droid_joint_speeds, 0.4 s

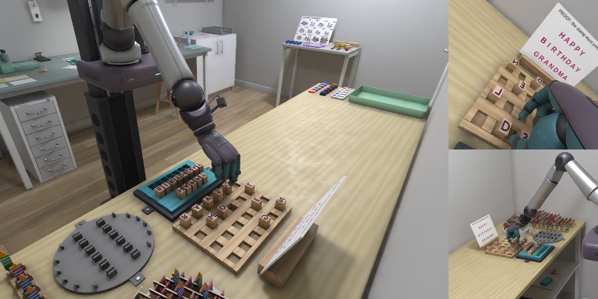R joints 23 57 15 89 1 -1 -21, 656 -92 71, 1 0 -100, 100 2 1, 15, tips 15 26 124, 15 67 125, 6 45 72, -10 41 66, -22 39 58. Torso joints 751. Camera 1024 -537 503, -55 66 -51, 76 65 2

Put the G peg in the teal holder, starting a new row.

[-0.15, 0.42, -0.08, -1.01, -0.01, 0.59, 0.03, 0.85, 0.000, 0.000, 0.000, 0.000, 0.000, 0.000, 0.000, -0.003, 0.001, 0.000, 0.000, 0.000, 0.000, 0.000, 0.000, 0.000]
